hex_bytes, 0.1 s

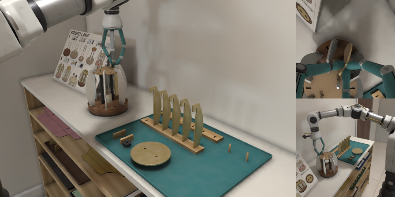R -146 293 1077, -1 100 0, 89 1 -46, 0, tips 0 -8 199, 4 4 199, -4 4 199. Base. Camera 478, 0 39 92, 100 1 0

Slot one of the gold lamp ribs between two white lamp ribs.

800800800800800800FFF8007C48178468338297C082D820800800800
